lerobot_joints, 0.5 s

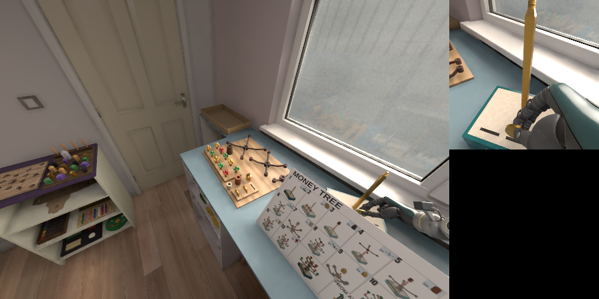R joints 52 70 -65 74 116 -34 0, 607 -388 1005, 10 55 -83, 99 -14 3, 0, tips 16 39 124, 23 53 126, 7 53 125, -10 43 56, -22 41 51. Torso joints 815. Base. Head 19 38. Camera 136 22 1550, 75 26 -61, 33 -94 0
{"j1.pos": 51.7, "j2.pos": 70.2, "j3.pos": -64.8, "j4.pos": 74.1, "j5.pos": 116.1, "j6.pos": -33.9, "j7.pos": -0.5, "grip.pos": 0, "thumb_x.pos": 15.7, "thumb_y.pos": 39.0, "thumb_z.pos": 123.8, "index_x.pos": 23.2, "index_y.pos": 52.6, "index_z.pos": 125.6, "middle_x.pos": 7.1, "middle_y.pos": 53.1, "middle_z.pos": 125.0, "ring_x.pos": -10.2, "ring_y.pos": 43.0, "ring_z.pos": 56.0, "little_x.pos": -21.8, "little_y.pos": 41.4, "little_z.pos": 50.8, "t1.pos": 815.3, "forward.pos": 0.0, "left.pos": 0.0, "turn_left.pos": 0.0, "pan.pos": 19.2, "tilt.pos": 37.7}

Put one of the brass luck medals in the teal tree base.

{"j1.pos": 51.0, "j2.pos": 69.9, "j3.pos": -64.6, "j4.pos": 73.9, "j5.pos": 116.6, "j6.pos": -33.4, "j7.pos": -1.3, "grip.pos": 0, "thumb_x.pos": 19.5, "thumb_y.pos": 57.1, "thumb_z.pos": 116.8, "index_x.pos": 20.6, "index_y.pos": 41.4, "index_z.pos": 120.7, "middle_x.pos": 5.1, "middle_y.pos": 44.8, "middle_z.pos": 121.1, "ring_x.pos": -10.6, "ring_y.pos": 42.5, "ring_z.pos": 55.6, "little_x.pos": -21.4, "little_y.pos": 41.4, "little_z.pos": 50.8, "t1.pos": 815.3, "forward.pos": 0.0, "left.pos": 0.0, "turn_left.pos": 0.0, "pan.pos": 19.2, "tilt.pos": 37.7}
